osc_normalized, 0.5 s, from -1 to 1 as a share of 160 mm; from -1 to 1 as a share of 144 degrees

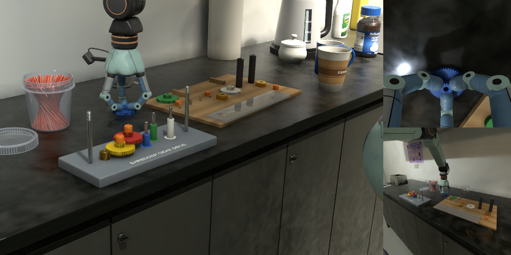R 572 271 7, 1 1 -100, 4 -100 -1, 12, tips 0 -15 132, 11 6 132, -12 7 132. Base. Camera -505 1048 447, 69 -64 -34, -67 -74 3

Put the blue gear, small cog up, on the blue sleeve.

[-0.129, 0.067, 0.219, 0.000, 0.000, 0.021, 1.00, 0.000, 0.000, 0.000, 0.000, 0.000, 0.000, 0.000, 0.000, 0.000, 0.000, 0.000, 0.000]
